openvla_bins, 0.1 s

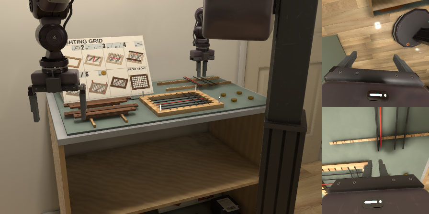R 200 -161 1605, 0 95 32, 93 -12 35, 19. L -267 24 863, 1 95 32, 99 -4 11, 110. Base. Camera 463, 0 -95 -32

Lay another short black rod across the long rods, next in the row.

133 122 144 128 128 128 44 128 128 128 128 128 128 255 128 128 128
